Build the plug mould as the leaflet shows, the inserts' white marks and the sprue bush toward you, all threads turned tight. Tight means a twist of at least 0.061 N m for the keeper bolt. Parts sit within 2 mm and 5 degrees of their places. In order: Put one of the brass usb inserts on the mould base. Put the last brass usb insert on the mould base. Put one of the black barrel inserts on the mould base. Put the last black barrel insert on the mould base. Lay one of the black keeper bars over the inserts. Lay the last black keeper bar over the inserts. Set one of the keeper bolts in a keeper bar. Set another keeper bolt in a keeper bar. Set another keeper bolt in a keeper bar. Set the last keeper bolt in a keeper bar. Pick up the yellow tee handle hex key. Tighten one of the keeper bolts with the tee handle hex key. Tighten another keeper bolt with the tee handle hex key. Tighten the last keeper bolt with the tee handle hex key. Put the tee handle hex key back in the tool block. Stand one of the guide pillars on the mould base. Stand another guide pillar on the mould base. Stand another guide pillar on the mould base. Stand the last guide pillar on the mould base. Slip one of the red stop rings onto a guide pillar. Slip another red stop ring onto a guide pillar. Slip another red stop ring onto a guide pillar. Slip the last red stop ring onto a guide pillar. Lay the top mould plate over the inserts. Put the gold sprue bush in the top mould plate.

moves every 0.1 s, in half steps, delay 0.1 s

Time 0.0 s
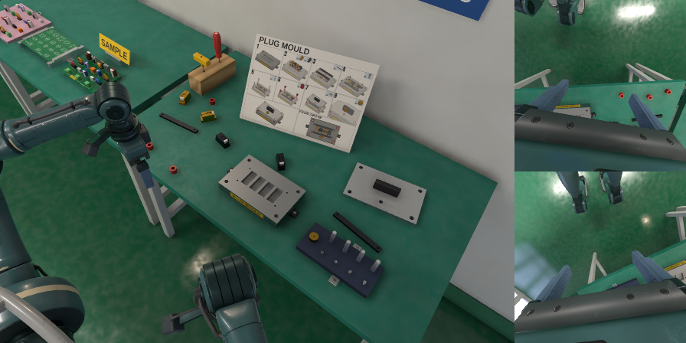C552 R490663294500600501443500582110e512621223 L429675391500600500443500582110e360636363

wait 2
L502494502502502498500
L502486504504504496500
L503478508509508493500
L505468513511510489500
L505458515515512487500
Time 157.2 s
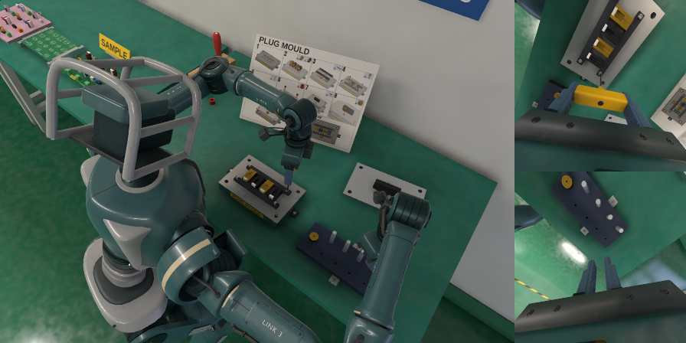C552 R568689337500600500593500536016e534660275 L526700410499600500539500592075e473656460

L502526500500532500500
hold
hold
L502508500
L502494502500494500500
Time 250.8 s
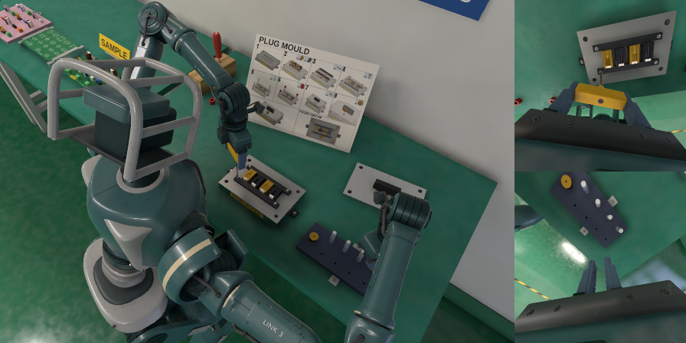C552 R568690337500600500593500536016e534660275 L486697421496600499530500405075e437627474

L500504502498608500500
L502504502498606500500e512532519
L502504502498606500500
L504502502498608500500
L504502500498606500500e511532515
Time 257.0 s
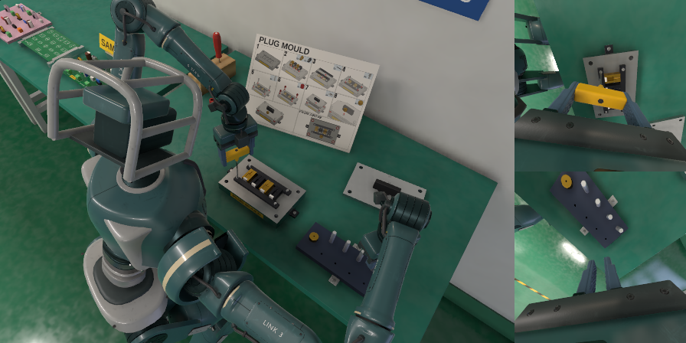C552 R568690337500600500593500536016e534660275 L487697420501600497594500534075e430611458

L496504500498606500500
L496504500498606500500
L496504500500606500500e517536536
L498502502498606500500
L498502502498608500500
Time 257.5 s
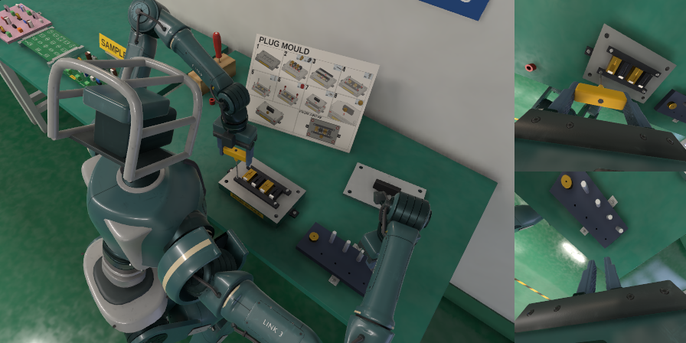C552 R568690337500600500593500536016e534660275 L486697420498600498579501439075e434621469

L500502502498608498500e513534527
L500502502498608498500
L502502502498606498500
L502502502498606498500
L502502502498606498500e510532519
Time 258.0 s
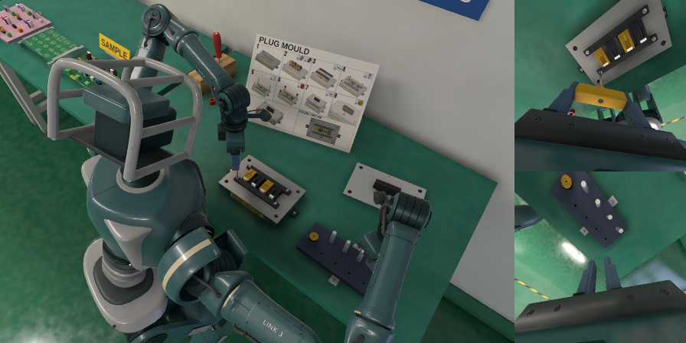C552 R568690337500600500593500536016e534660275 L486697421496600501490500400075e438630476

L504500502498606498500
L506500501498606498500
L506500501498606498500e511530515
L506500499498606498500
L506500499498606498500
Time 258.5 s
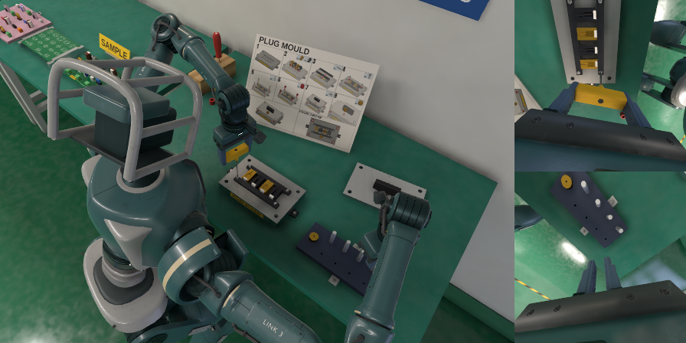C552 R568690337500600500593500536016e534660275 L486697422498600503410499456075e442638479

L506500499498606498500e507530513
L506500497496606498500
L506500497498604498500
L507500495498606498500e507528509
L507500495498606498500
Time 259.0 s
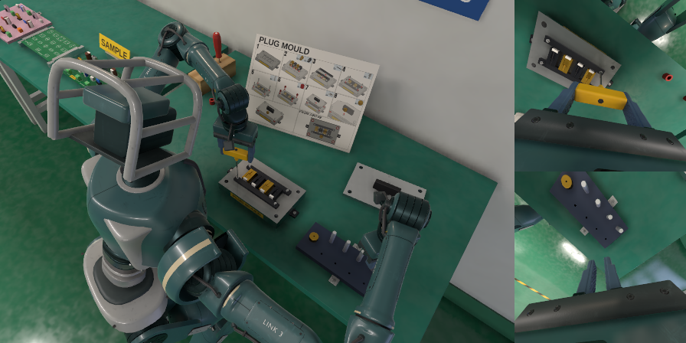C552 R568690337500600500593500536016e534660275 L487698422500600503414499552075e445646482

L505498494498608498500
L505498494498606498500e507530509
L503498492498606498500
L503496492498598498500e506522505
L503488494498562498500
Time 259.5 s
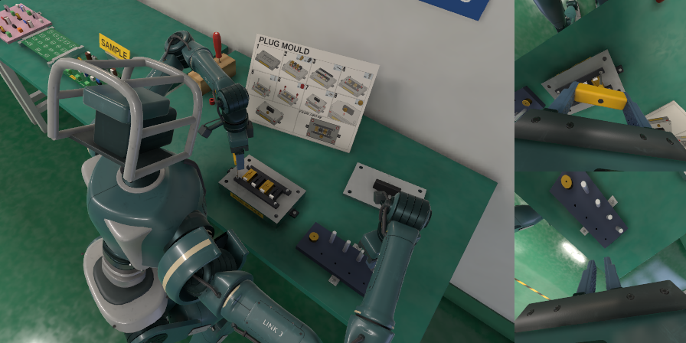C552 R568690337500600500593500536016e534660275 L488698421502600501497499600075e447653483

L502482496496516498500
L502486500498460500500
L500496504498416502500
L498500504498396500500e486470497
L498500504500394500500
